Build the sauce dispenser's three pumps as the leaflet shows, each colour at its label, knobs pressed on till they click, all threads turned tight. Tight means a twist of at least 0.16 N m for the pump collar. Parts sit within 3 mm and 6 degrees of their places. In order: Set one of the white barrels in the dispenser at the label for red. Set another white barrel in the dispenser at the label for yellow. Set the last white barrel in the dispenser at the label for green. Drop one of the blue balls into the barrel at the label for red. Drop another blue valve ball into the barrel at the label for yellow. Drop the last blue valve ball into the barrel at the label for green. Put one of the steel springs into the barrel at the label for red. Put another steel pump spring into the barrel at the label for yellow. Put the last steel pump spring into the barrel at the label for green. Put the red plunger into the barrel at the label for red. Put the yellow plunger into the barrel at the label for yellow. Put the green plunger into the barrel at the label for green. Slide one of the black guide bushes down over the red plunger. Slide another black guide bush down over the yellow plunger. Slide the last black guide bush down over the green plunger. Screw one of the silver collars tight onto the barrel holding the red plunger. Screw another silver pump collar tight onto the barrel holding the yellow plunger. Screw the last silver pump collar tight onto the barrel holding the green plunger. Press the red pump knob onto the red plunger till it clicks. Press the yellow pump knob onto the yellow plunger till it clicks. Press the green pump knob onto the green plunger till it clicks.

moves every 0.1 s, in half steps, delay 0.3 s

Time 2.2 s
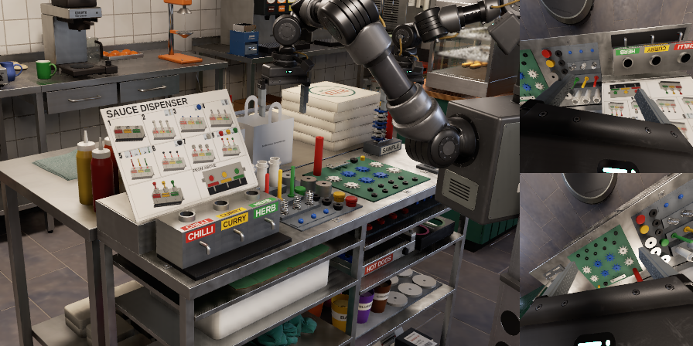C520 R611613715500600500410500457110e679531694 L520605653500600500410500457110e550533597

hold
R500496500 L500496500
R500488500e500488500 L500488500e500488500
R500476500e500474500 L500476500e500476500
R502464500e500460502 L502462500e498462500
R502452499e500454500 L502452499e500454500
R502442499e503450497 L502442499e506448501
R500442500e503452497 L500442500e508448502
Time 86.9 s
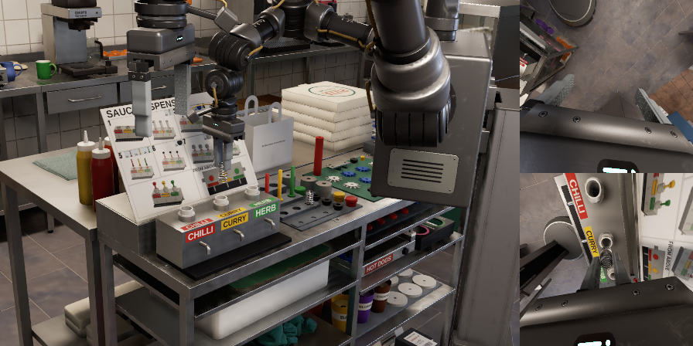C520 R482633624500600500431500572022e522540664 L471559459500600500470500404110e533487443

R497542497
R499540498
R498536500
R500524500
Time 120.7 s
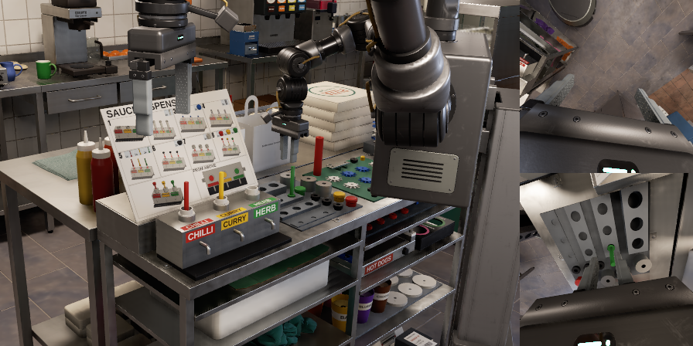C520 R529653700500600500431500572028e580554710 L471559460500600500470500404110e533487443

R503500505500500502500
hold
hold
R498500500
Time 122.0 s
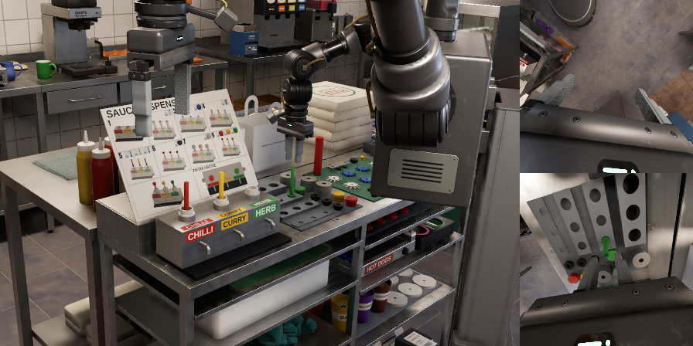C520 R532655705500600500431500572028e585556711 L471559459500600500470500404110e533487443

R500524500
R500512498
R500504498
hold
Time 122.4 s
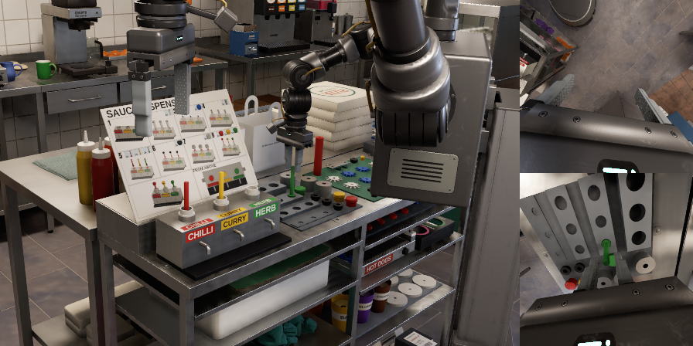C520 R532663705500600500431500572028e584561711 L471559459500600500470500404110e533487443

R500500500500500500479
hold
hold
hold
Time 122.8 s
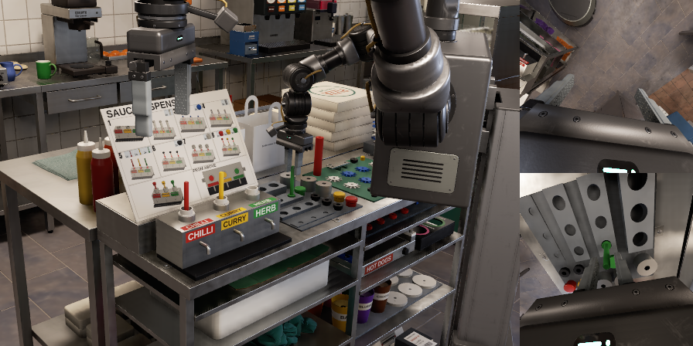C520 R532664704500600500431500572028e583562711 L471559459500600500470500404110e533487443

hold
hold
R500482498500500500496
R498460493
R485434469
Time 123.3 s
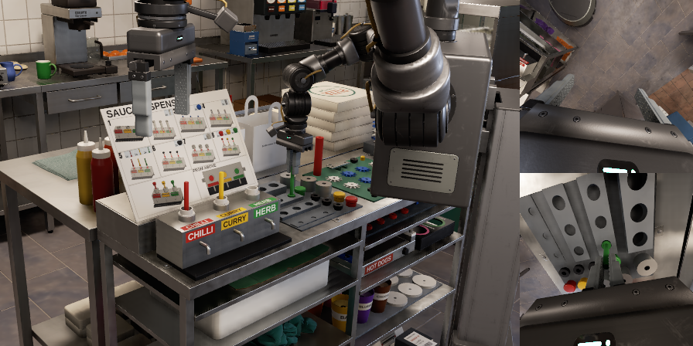C520 R532664704500600500431500572011e583562711 L471559459500600500470500404110e533487443

R471422441
R459420416
R453426401
R442430384e417454471
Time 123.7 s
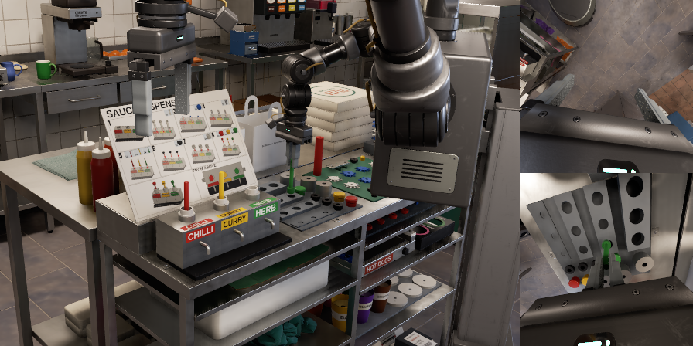C520 R530656701499600500431500572010e584559711 L471559460500600500470500404110e533487443

R436432370e396436455
R436434368e390432444
R441436374e398438437
R444436379e407432429
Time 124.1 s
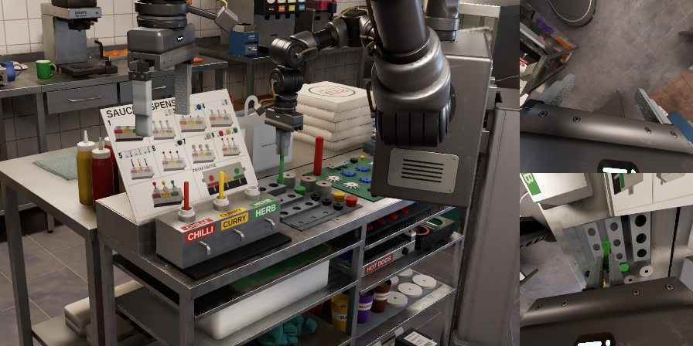C520 R520641681499600500431499572010e573552708 L471559459500600500471500404110e533487443

R449438390e419436428
R460448414e439452439
R469460434
R480474458
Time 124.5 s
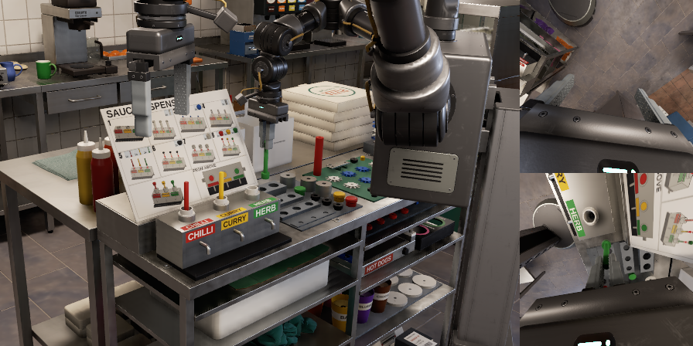C520 R509629656500600500431500572010e553539696 L471559459500600500471500404110e533487443

R486484474
R495494488
hold
hold
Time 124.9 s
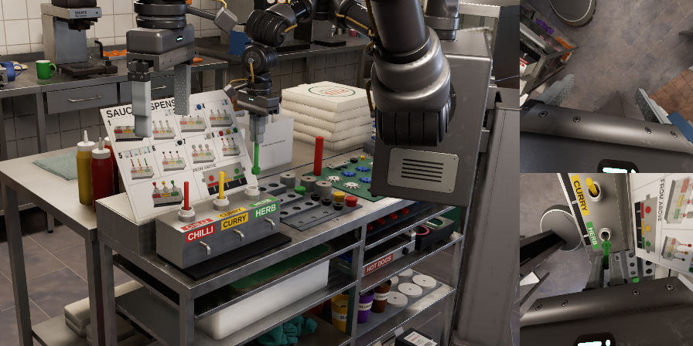C520 R503621644500600500431500572010e543531686 L471559459500600500470500404110e533487443

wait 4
R498514500
R496530499
R494544499500500502500
R494546499
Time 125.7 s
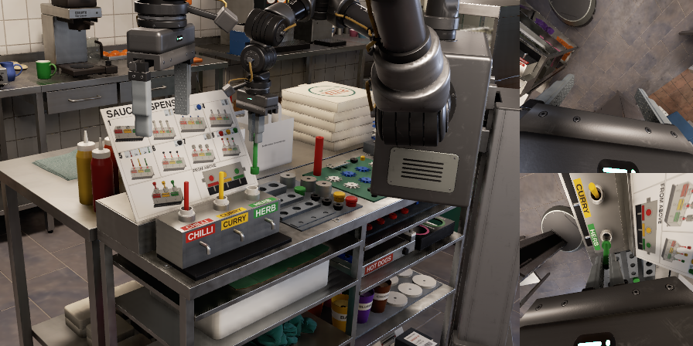C520 R502621643500600500431500572010e542531685 L471559459500600500470500404110e533487443

R498544500
R500540500
R502530500
R502520499
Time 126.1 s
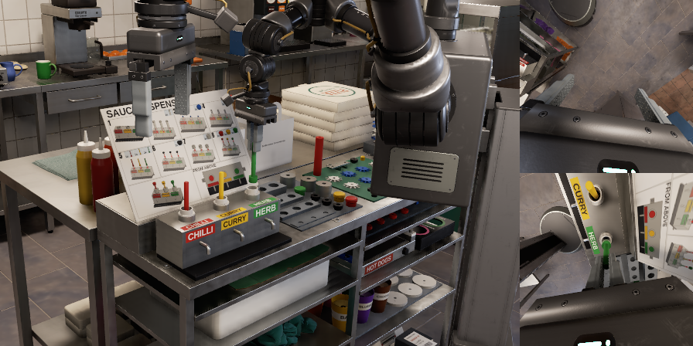C520 R501628643499600500431500572010e540536685 L471559459500600500470500404110e533487443

R502514500
hold
hold
hold
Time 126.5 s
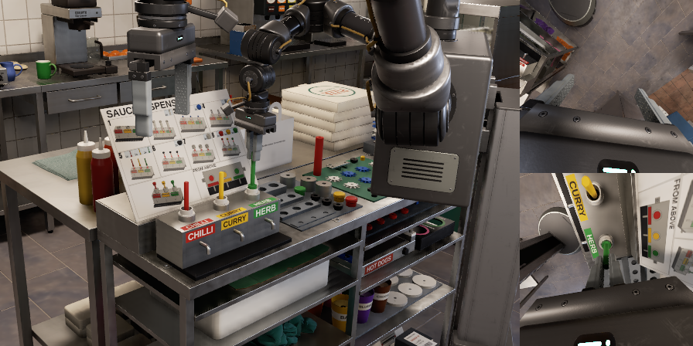C520 R501634643498600500431499572010e539540685 L471559459500600500471500404110e533487443

hold
R500516500
R500526500
R500536500
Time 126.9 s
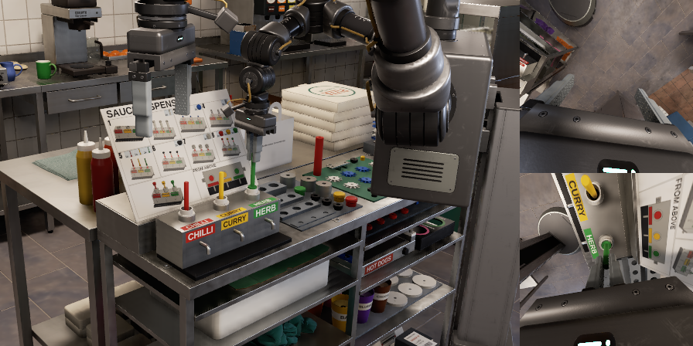C520 R501634643499600500431499572010e539540685 L471559459500600500470500404110e533487443

R500538500
R500536500
R502532500
R502524500e496512499
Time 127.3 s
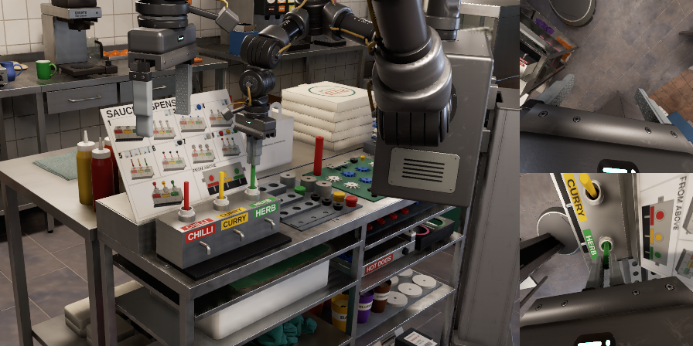C520 R501637643498600500431499572010e538542685 L471559459500600500470500404110e533487443

R500520500e497504497
Re497504497
hold
hold
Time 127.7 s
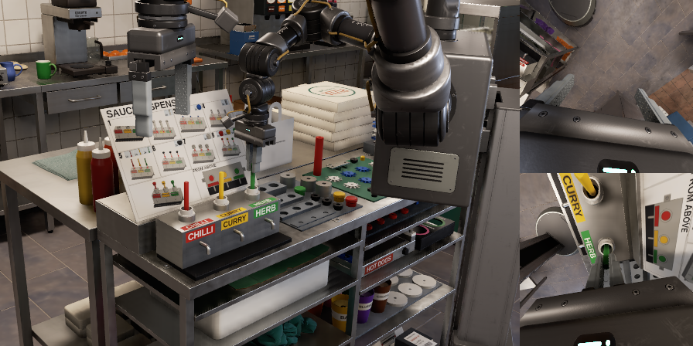C520 R501641643498600500431499572010e537545685 L471559459500600500470500404110e533487443

R501518502
hold
R501514502
R502504500
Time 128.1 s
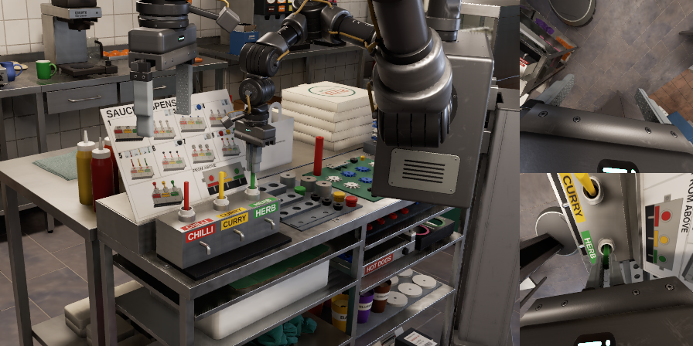C520 R501642643498600500431499572010e537544684 L471559459500600500470500404110e533487443

R502500500498500500518
hold
hold
hold
R500498500
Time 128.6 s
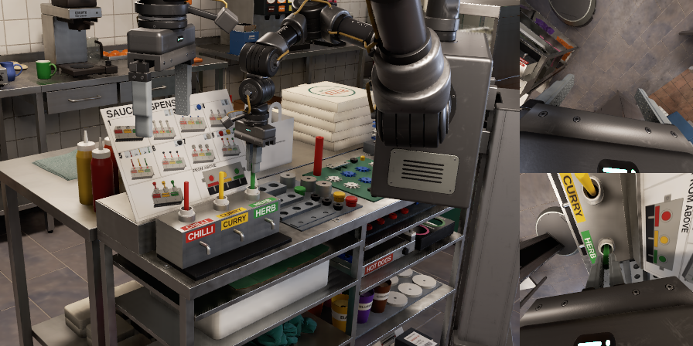C520 R501642643499600500431499572010e537544684 L471559459500600500470500404110e533487443

hold
R500490500
R500476500
R514462510500504500500
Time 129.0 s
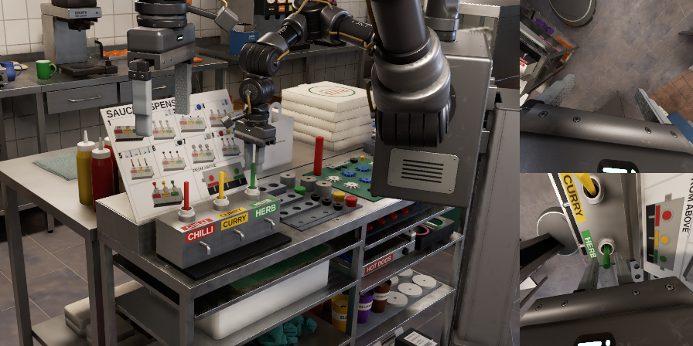C520 R502642643499600499431500572028e537544685 L471559459500600500471500404110e533487443

R536460528500512500500
R562478547500522500505
R581514562500530498500
R593544571500534498507
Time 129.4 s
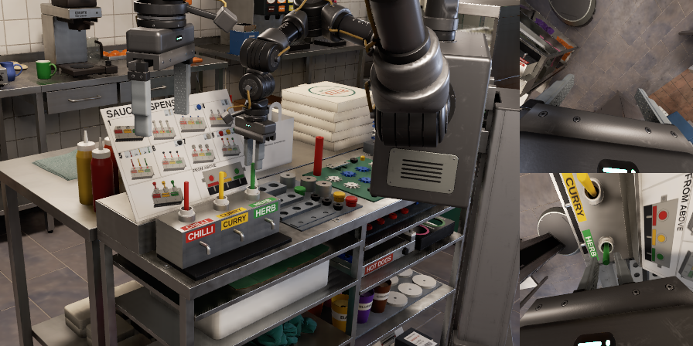C520 R502638643499600499432500573028e539542685 L471559459500600500470500404110e533487443

R601562573500534498500
R604566571500536500503e598548562
R602568569500536500500e604550555
R601562575500536500503e615544550
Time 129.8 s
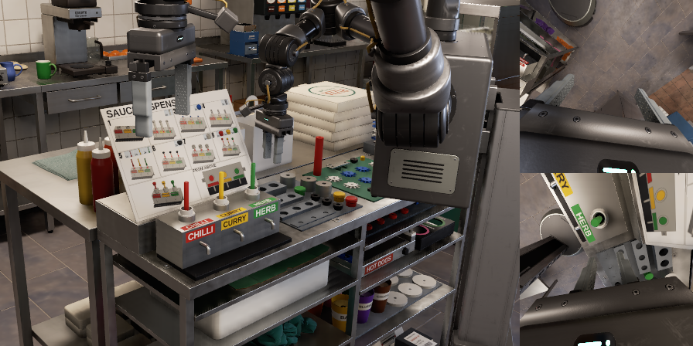C520 R516638654499600500446500584036e552543696 L471559459500600500470500404110e533487443

R598554585500534498500e635554546
R593552596500534498503e642554536
R586560602500534498500
R572570599500534500503
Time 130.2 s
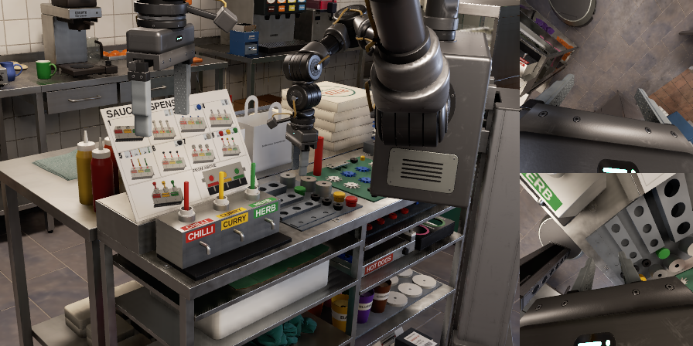C520 R536651668499600500468500595042e573553708 L471559459500600500470500404110e533487443

R556576582500530500500
R540576564502524500500
R522564543502514500500e519526499
R509548523502508500500e504522499
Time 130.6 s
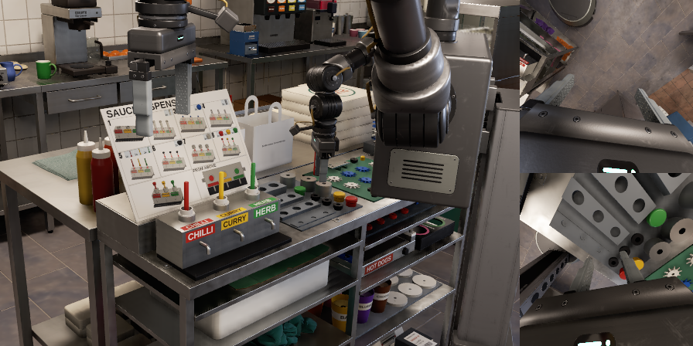C520 R553663687500600499490500600048e598562713 L471559460500600500470500404110e533487443

R504534509
R500520502
hold
R500502500
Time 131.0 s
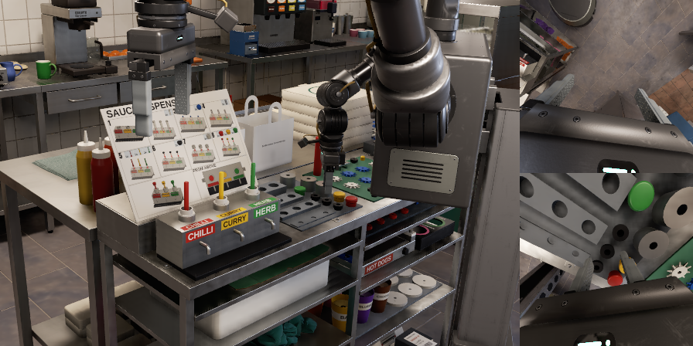C520 R559676696500600500502500600048e604568713 L471559459500600500471500404110e533487443

R500500498
hold
hold
hold
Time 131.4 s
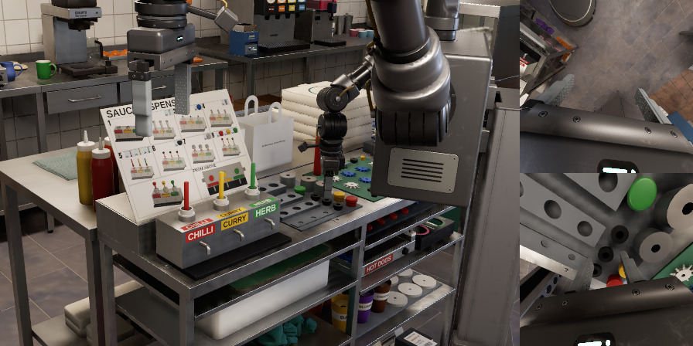C520 R559678697500600500503500600048e603569712 L471559459500600500470500404110e533487443

R500510500
R502520499
R502528499
R502526499
R500520500
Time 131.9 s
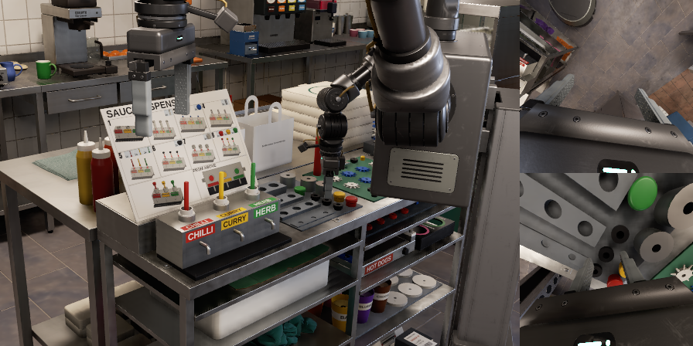C520 R559679697500600500503500600048e603569712 L471559459500600500470500404110e533487443

R500514498
R500508500
R500504500
hold
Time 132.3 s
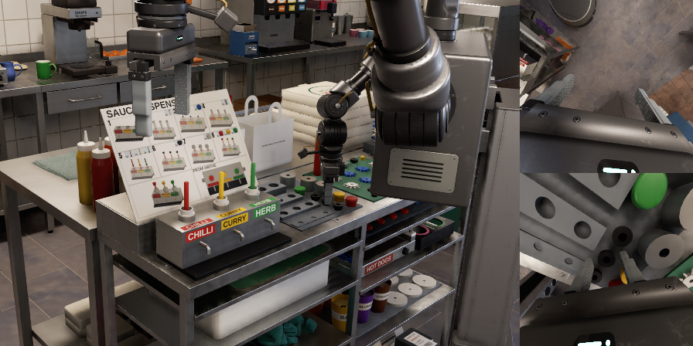C520 R559684696500600500503500600048e600571712 L471559459500600500470500404110e533487443

R500500500500500500479
hold
hold
hold
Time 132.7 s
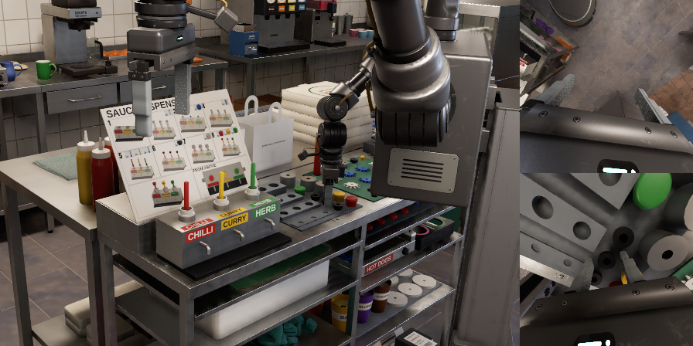C520 R559685696500600500503500600048e600572712 L471559459500600500470500404110e533487443

R500500500500500500495
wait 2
R500480498
R498460493
R481438468500496500500
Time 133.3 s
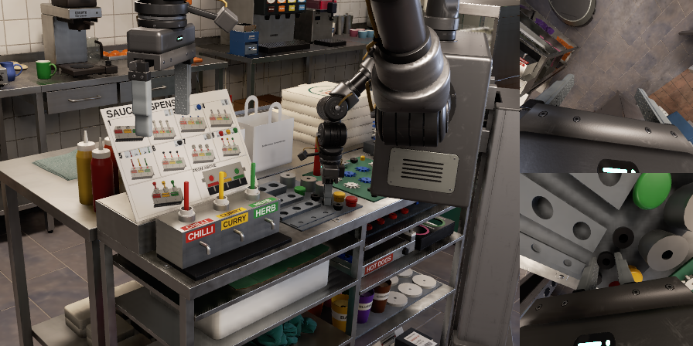C520 R559685696500600500503500600030e600572712 L471559459500600500470500404110e533487443

R462430439500492500500
R442430411500490500500
R432438394498488500500e401482492
R426446384499488498500
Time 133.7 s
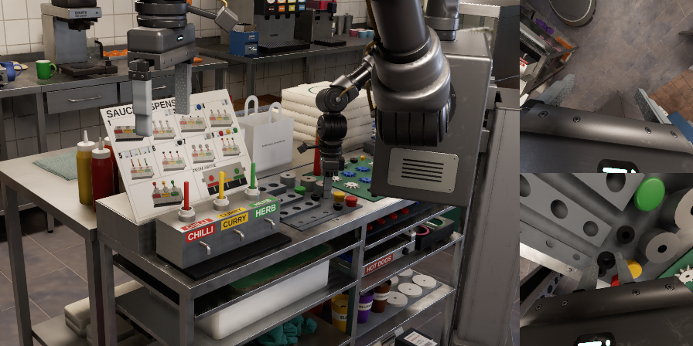C520 R557677693499600500501500600030e602569712 L471559460500600500470500404110e533487443

R424448378500486498500
R427452381500488500500
R429450381500488500500e355474445 Le500500500
R430450385498488500500e360466434
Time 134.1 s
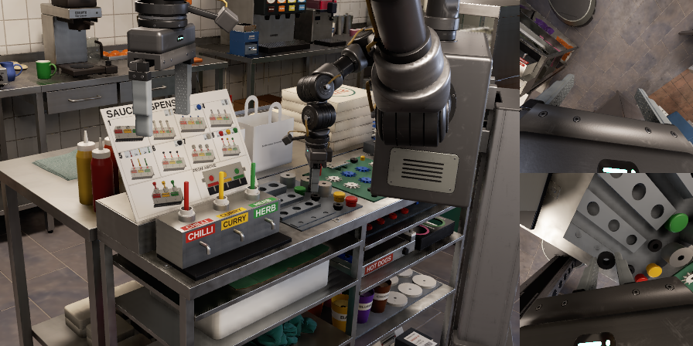C520 R544665673500600500493500600030e585566711 L471559459500600500471500404110e533487443

R428448385500486500500
R425448382500486500500e371448408
R423448382500488500500e378438393
R422448385500488500500e395440391
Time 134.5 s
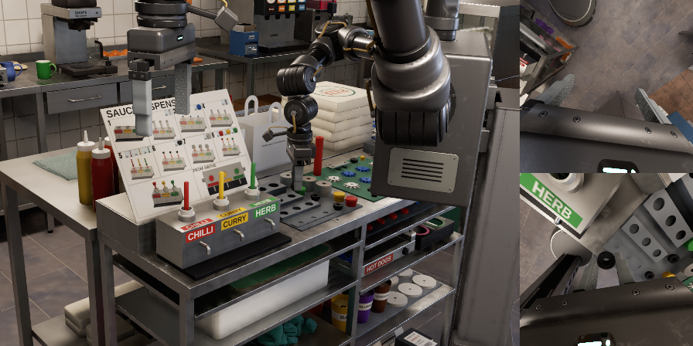C520 R530655650500600500485500599030e556561701 L471559459500600500471500404110e533487443

R418448393498488500500e418454399
R408448405498486500500e435460407
R395448418498486500500
R381450433500488502500e453456408
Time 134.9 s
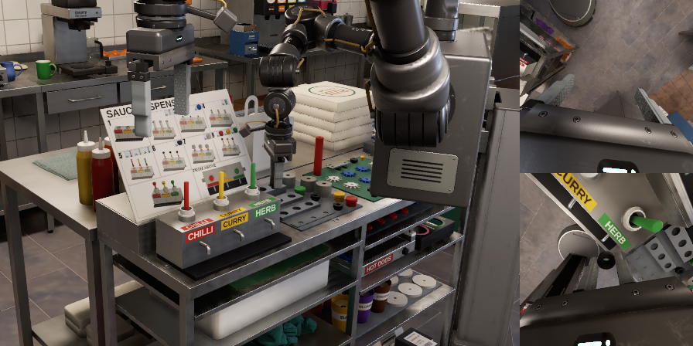C520 R515645627500600501476499597030e533551681 L471559459500600500470500404110e533487443

R367450446500488502500e461444401
R366452460500488502500
R373456472500488502500
R395464484500492502500
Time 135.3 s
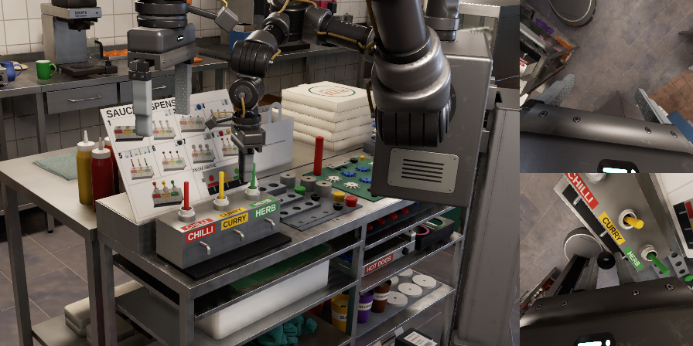C520 R493635612500600500468500595030e521543663 L471559460500600500471500404110e533487443

R419476492501494502500
R447484497
R467490500500496500500
R485494500500498500500
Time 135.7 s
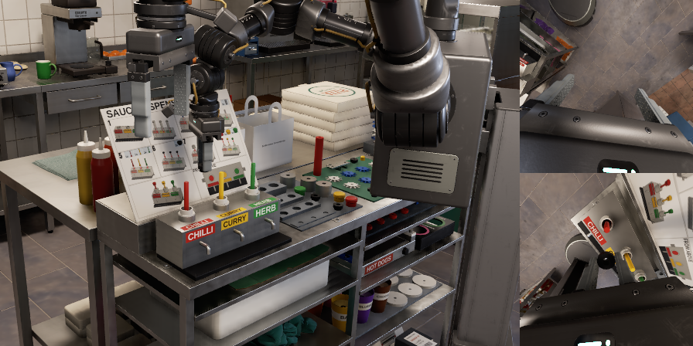C520 R470627606500600500462500592030e515536645 L471559459500600500471500404110e533487443

R496498501
hold
hold
hold
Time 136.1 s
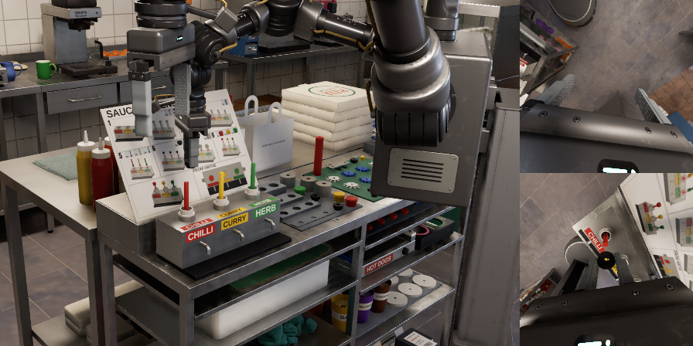C520 R464625605500600500460500592030e513536638 L471559459500600500470500404110e533487443

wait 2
R492518498
R487536495
R487544495
R490540498
R494532499
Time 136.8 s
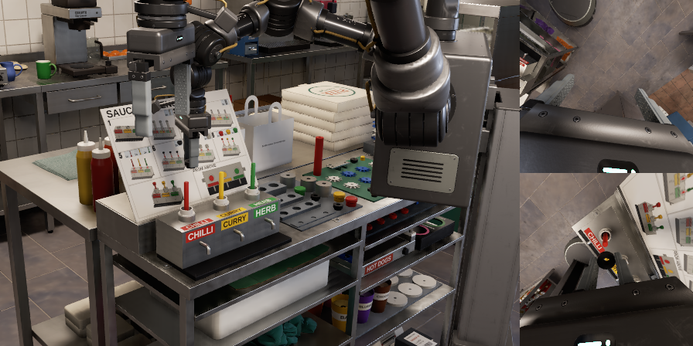C520 R464626606500600500460500592030e513537638 L471559459500600500470500404110e533487443

R500526500
R500514500
hold
hold
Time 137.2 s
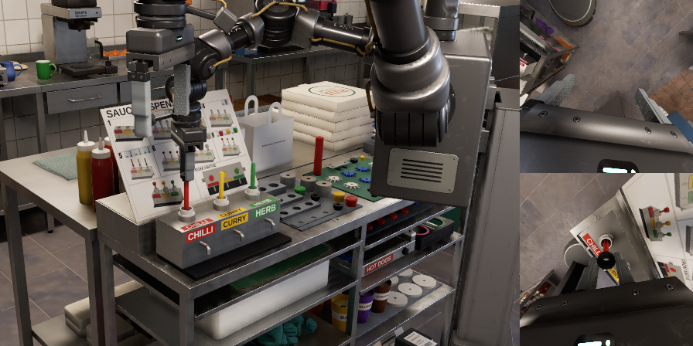C520 R462634605500600500460500592030e511543635 L471559459500600500470500404110e533487443

hold
R502518500
R501536502
R501556502
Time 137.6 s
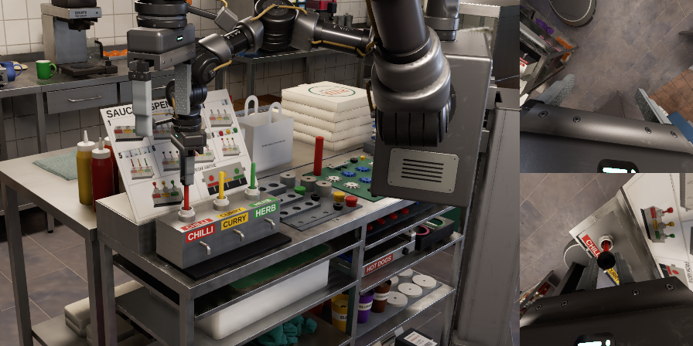C520 R462636605500600500460500592030e511544635 L471559459500600500470500404110e533487443

R498562501
R500562500
R500552500
R500536500
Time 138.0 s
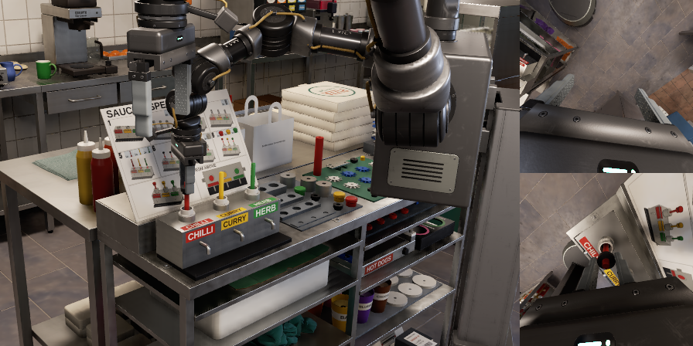C520 R462643605500600500460500592030e510548635 L471559459500600500470500404110e533487443

R500524500
hold
hold
hold
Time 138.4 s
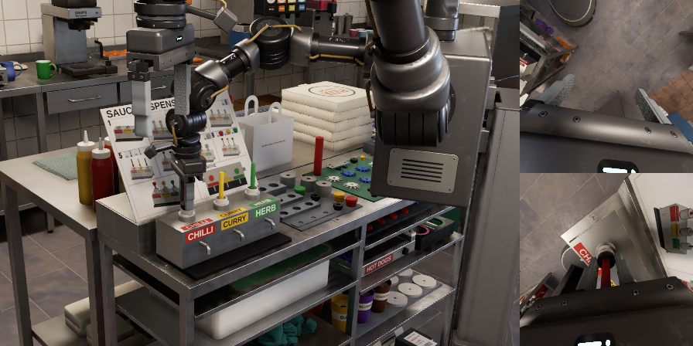C520 R461653605500600500460500592030e509555634 L471559459500600500470500404110e533487443

R502502500500500500515
hold
hold
R500502498
R498498500
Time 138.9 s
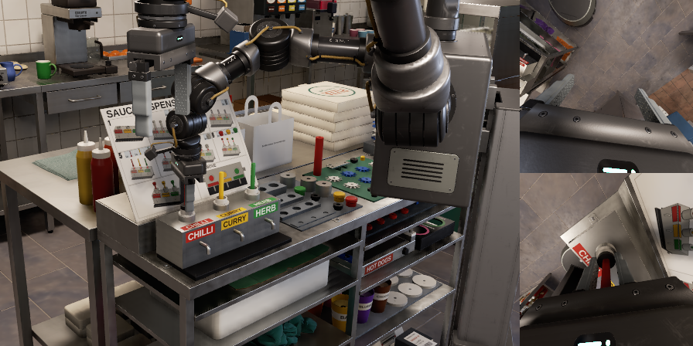C520 R462653605500600500460500592030e509556634 L471559459500600500470500404110e533487443

R500482500
R502462500
R502428500
R508404502
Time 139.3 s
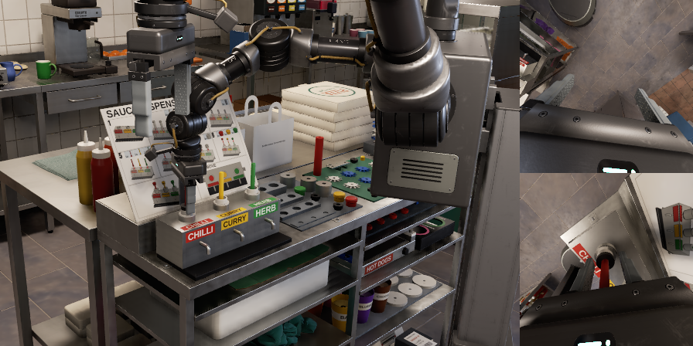C520 R462654605500600500460500592045e509557634 L471559459500600500470500404110e533487443

R537410509500498500500
R575442515498496500500e528440569
R607486525498492500500
R622518531500492500500
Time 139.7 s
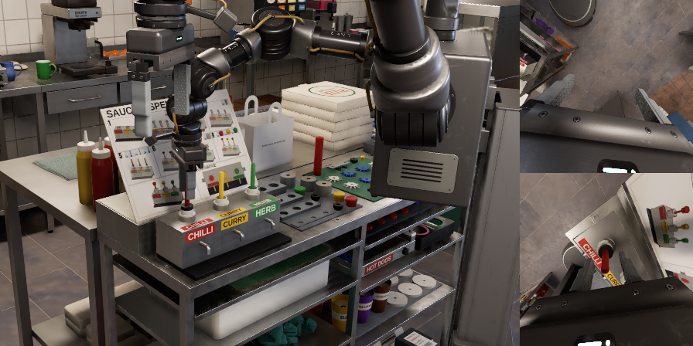C520 R462642605499600500460500592045e510548636 L471559459500600500470500404110e533487443

R632538531500492498500
R637544530500492498500
R635544528499492498500
R631544527500492498500
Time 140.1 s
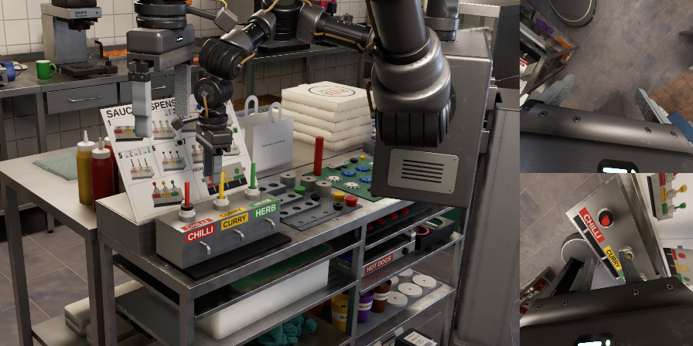C520 R480636609499600500456499590045e516540651 L471559459500600500470500404110e533487443

R628542530500492498500e523528549
R625542538500490498503e525532550
R624544550499490498500e533536558
R620548563499490498500
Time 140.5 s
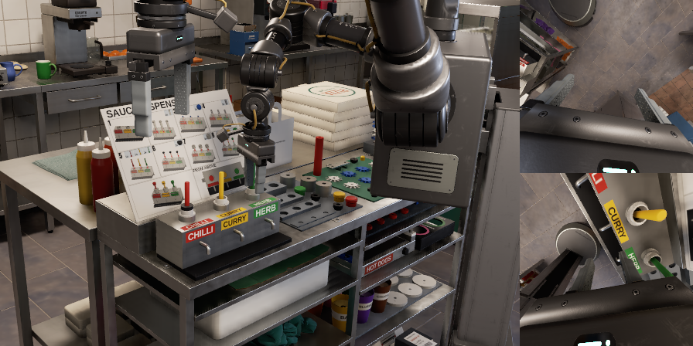C520 R506644614499600500451500587045e522545665 L471559459500600500470500404110e533487443

R610548579500490500500
R597548590500490500500
R582546599500490500500
R572544607500492498500e643556612
